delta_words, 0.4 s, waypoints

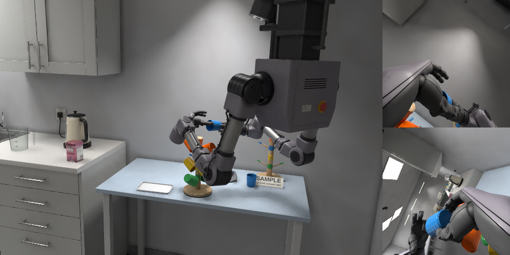R 155 384 1772, -76 -16 -64, -65 12 75, 43, tips 15 16 124, 23 73 125, 5 74 125, -12 43 56, -28 40 51. L 91 332 1691, 90 4 43, 39 38 -84, 71, tips 15 -4 125, 24 -90 126, 5 -89 126, -11 -40 66, -27 -38 59. Base. Camera 1568, 1 22 98, 100 -3 0

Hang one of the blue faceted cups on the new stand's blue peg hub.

R left 8 down 46 away 87 tipaway 16 ccw 3 tipright 18 close 15t501513498i499493499m500493498r500500500l500500500 L right 0 open 1t500500500i500500500m500500500r500500500l500500500
